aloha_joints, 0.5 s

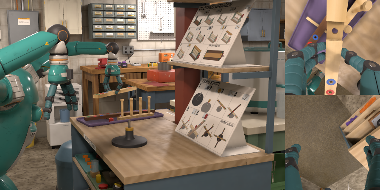R joints 134 129 -74 123 118 -114 -32, 288 -441 238, 0 -1 -100, 49 87 -1, 126, tips 0 -75 146, 12 74 147, -12 74 147. L joints 141 88 -106 91 -69 90 -6, 527 370 172, 0 1 -100, 83 -56 -1, 24, tips 0 23 145, 12 -18 146, -12 -19 146. Torso joints 370. Base. Camera 355 -1595 470, 17 97 -16, 99 -17 0
[2.465, 1.536, -1.854, 1.595, -1.205, 1.567, -0.100, 0.19, 0.000, 0.023, 0.145, 0.012, -0.018, 0.146, -0.012, -0.019, 0.146, 2.333, 2.250, -1.293, 2.150, 2.065, -1.981, -0.552, 1.00, 0.000, -0.075, 0.146, 0.012, 0.074, 0.147, -0.012, 0.074, 0.147, 0.370, 0.000, 0.000, 0.000]

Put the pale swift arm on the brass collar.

[2.518, 1.292, -1.867, 1.641, -1.127, 1.487, 0.492, 0.07, 0.000, -0.002, 0.135, 0.012, 0.001, 0.139, -0.012, 0.000, 0.139, 2.335, 2.250, -1.290, 2.148, 2.067, -1.984, -0.553, 1.00, 0.000, -0.075, 0.146, 0.012, 0.074, 0.147, -0.012, 0.074, 0.147, 0.369, 0.000, 0.000, 0.000]
